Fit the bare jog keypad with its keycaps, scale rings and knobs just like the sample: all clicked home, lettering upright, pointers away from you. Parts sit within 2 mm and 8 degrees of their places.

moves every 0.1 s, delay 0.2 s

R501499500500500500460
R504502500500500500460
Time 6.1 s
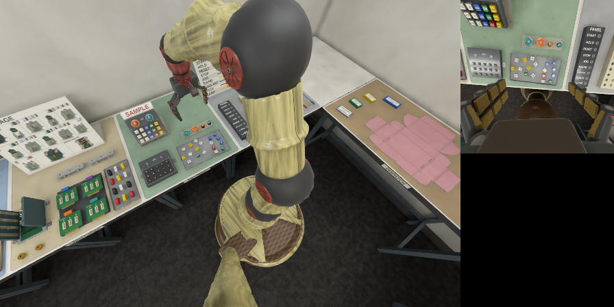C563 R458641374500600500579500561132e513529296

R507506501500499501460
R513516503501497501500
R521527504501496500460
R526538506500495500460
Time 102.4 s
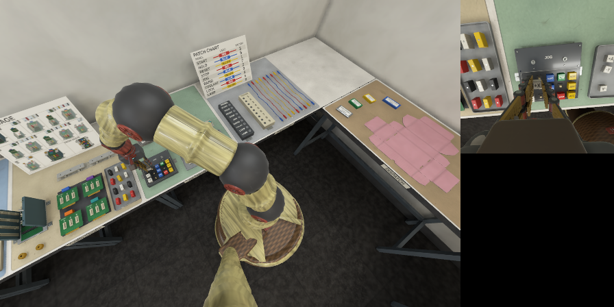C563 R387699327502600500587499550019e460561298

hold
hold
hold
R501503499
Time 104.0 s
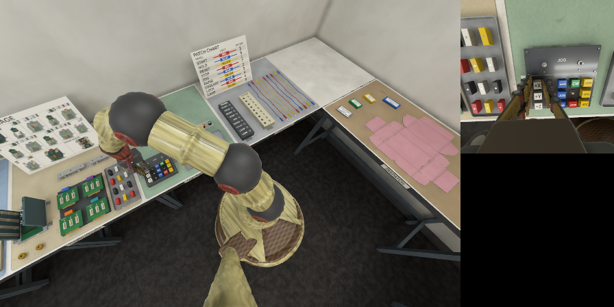C563 R386705326501600500586500551024e458563299

hold
hold
hold
hold
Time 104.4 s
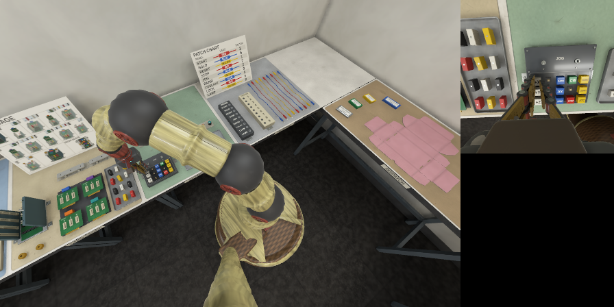C563 R386702326501600500586500551002e459562298

R502499499
R502504499
R501511500
R501515500
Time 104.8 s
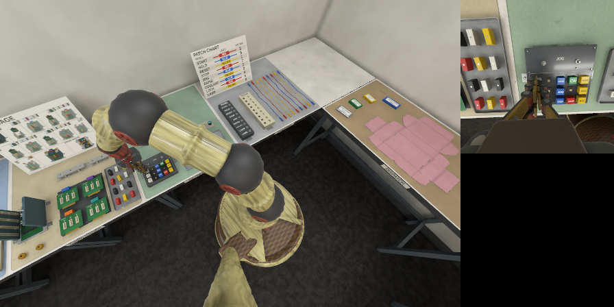C563 R386703325501600500586500551000e458562298

R501515500
R501516500
hold
hold
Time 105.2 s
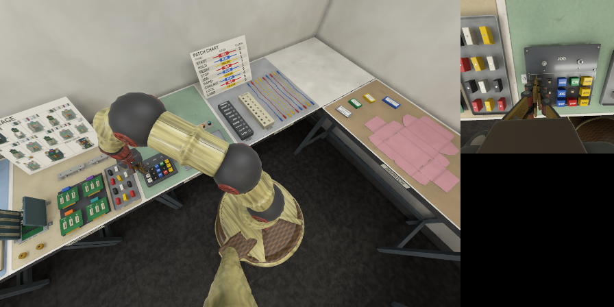C563 R383705326500600500586500551000e454565300

R503501501
R507488503500498500520
R521483511500494500500
R538483518500491501500
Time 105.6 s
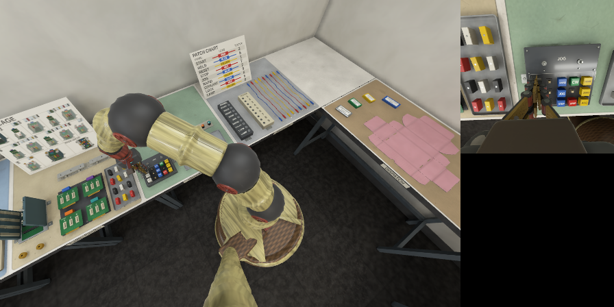C563 R385705326501600500586500551000e457563300

R550488523500488501500
R554493528501486500500
R554498530501485499500
R553500530500485499500
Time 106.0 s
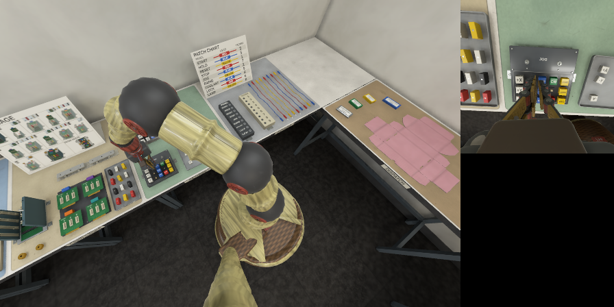C563 R402699334500600499577501563012e470555303

R554499530500485499500
R555498530501485499500
R555498530501485499500
R555499529500485499500
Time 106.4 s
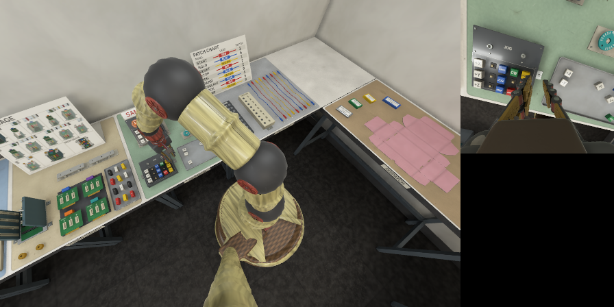C563 R425700347500600499561501579026e482550308

R555499530500485499500
R554499531501485499500
R555500530501485499500
R554502530501485499500
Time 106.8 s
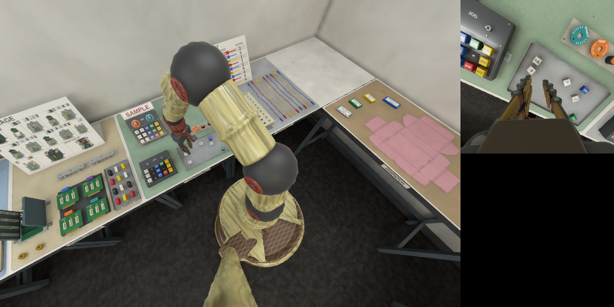C563 R448700360500600499542501591026e493548313

R548508526501486499500
R538513521501488499500
R523515513500493499500
R508513506501496499500
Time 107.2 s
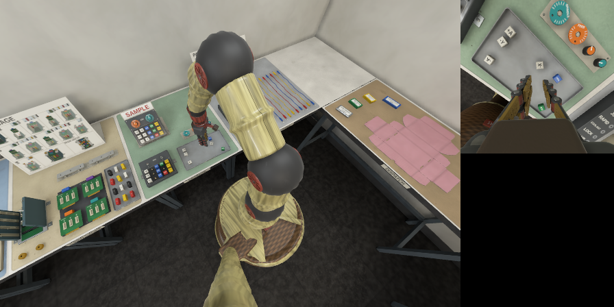C563 R469703371499600499522501598026e501549320

R501507501
R500501499
hold
hold
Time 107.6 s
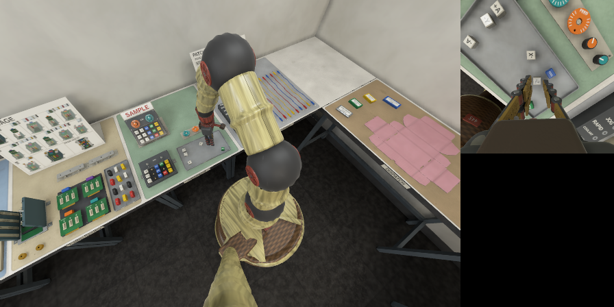C563 R473708374500600500516500599026e501551323

R501504500
R500509499
R500511499
R501508500500500500489
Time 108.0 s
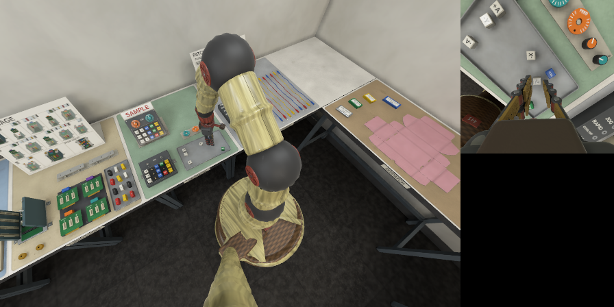C563 R472709374500600500516500599026e500552324

R501504500
hold
hold
R501498499
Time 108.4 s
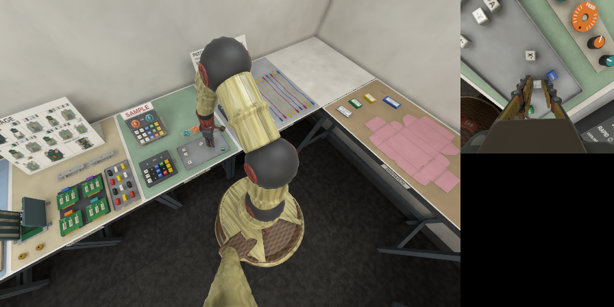C563 R473712374501600500516500599025e499554325

hold
hold
R501498500500500500494
R501497500
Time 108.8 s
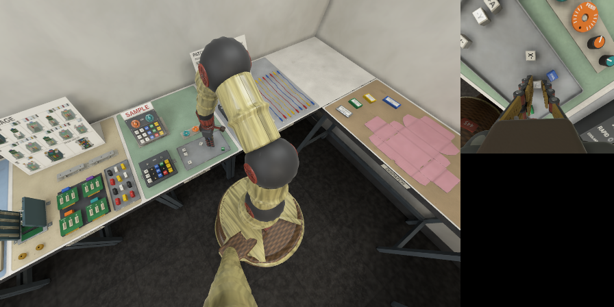C563 R472712374501600500516500599019e499554325

R501492499
R499485498
R493475493500496500500
R485469486500492500500
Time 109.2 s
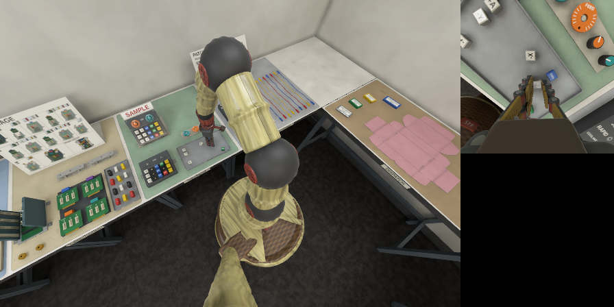C563 R473710373501600500516500599019e500552323

R471473476500490500500
R460482468499489500500
R455492464499488500500
R453497463499488501500
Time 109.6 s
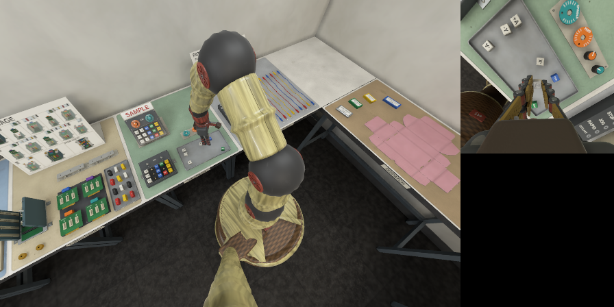C563 R463699366501600501504499600019e497546313

R454499462499488501500
R454499462499488501500
R454499462499487501500
R454499462499487501500
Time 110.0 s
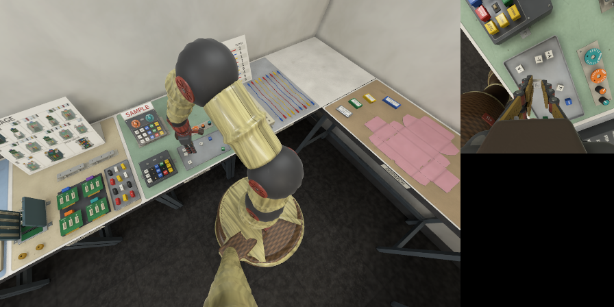C563 R443698351502600501486499599019e489546306

R455499463499488501500
R454499463499488501500
R454500462498488501500
R455500463499488501500
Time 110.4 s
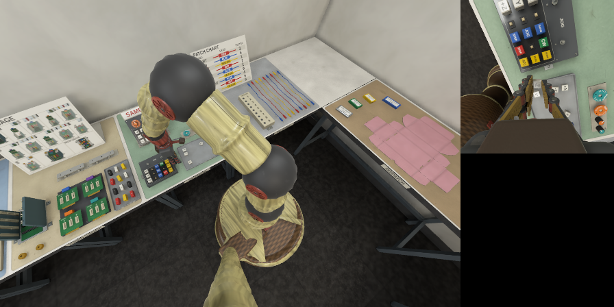C563 R423698335502600501468500595019e479549299

R459502467499489501500
R466503472499491502500
R479506482499494502500
R491508492499497501500
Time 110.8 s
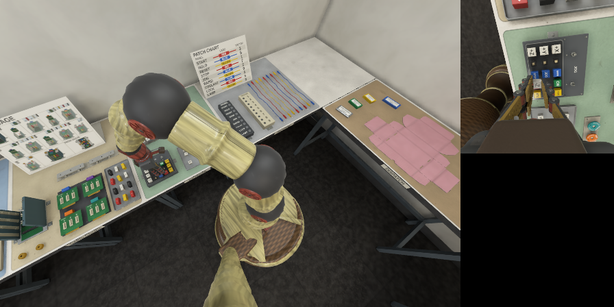C563 R404699320502600500452500588019e469553294

R498506498
hold
hold
hold
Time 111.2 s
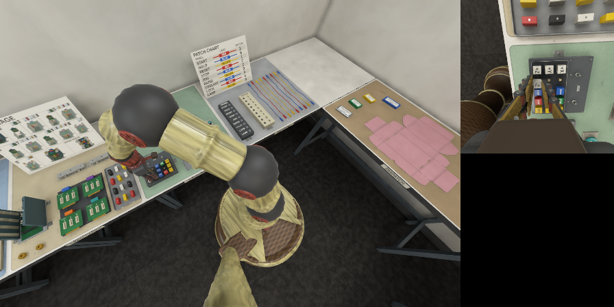C563 R400702316501600500449501586019e467555293

R501501500
R501505500
R502507500
R502507500500500500510
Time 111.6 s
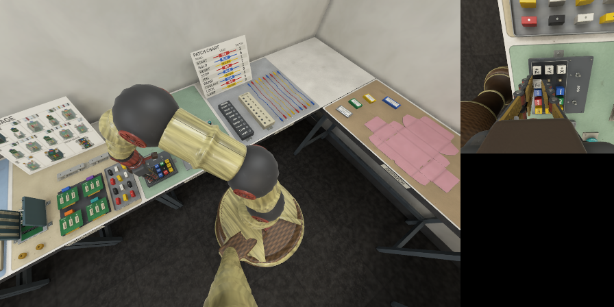C563 R399703317501600500449501586019e466556294

R501503500500500500505
hold
hold
hold
